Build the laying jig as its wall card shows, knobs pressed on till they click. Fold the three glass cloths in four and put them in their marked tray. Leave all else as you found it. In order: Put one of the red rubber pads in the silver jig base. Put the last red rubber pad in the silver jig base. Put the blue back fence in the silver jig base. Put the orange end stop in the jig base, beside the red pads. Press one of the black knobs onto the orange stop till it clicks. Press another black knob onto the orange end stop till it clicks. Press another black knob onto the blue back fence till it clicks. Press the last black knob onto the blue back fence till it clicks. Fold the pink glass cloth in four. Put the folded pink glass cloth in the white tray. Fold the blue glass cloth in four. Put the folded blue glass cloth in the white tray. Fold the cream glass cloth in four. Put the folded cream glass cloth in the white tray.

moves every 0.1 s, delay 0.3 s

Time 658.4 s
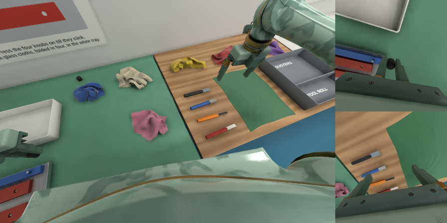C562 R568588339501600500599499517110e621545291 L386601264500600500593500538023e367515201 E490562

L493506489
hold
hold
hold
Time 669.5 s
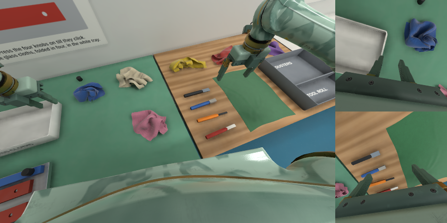C562 R568588339501600500599499517110e620545291 L380597314493598517592500539042e365552235 E490562

L496502548506499503500
L495502548506499503500
L495506546505499503500
L494510544505499503500
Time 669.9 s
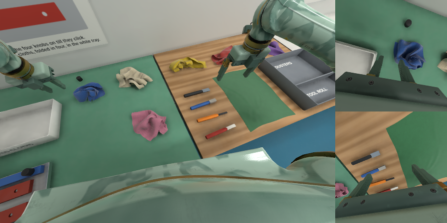C562 R568588339501600500599499517110e620545291 L378598334490597524591500540042e371560251 E490562

L492517541
L491522536
L492521529
L493515521
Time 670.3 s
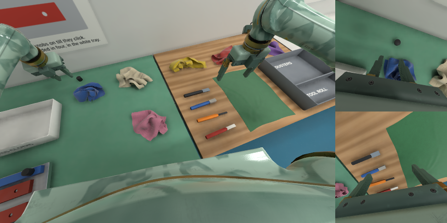C562 R568588339501600500599499517110e620545291 L377601353487595529591500542042e381562266 E490562

L495508510
L497502503
hold
hold
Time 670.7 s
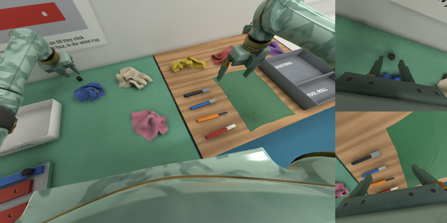C562 R568588339501600500599499517110e620545291 L374610365486594530591500542042e391562277 E490562

L499499500
hold
hold
hold
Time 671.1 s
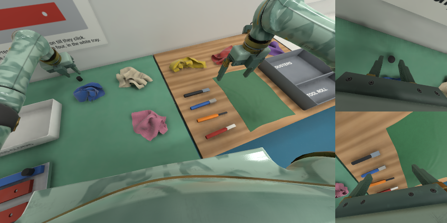C562 R568588339501600500599499517110e620545291 L373611367485594531591501542042e392562278 E490562

hold
L500502500
L500504501
L500508501
L500510501
L500511501
L501511502
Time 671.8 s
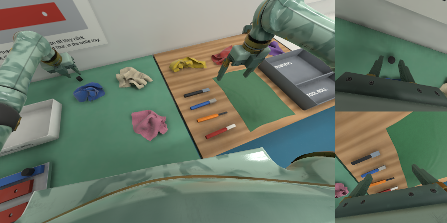C562 R568588339501600500599499517110e620545291 L373612367485594531591501542042e392562278 E490562

L500511501501499500500
L500511501
L500508501
L500505501
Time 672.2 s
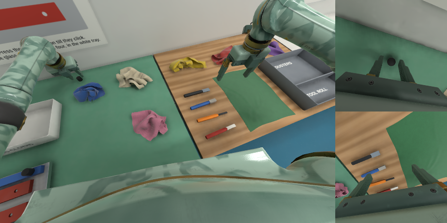C562 R568588339501600500599499517110e620545291 L373617368485594531591500542042e394563279 E490562

L500503500
hold
hold
hold
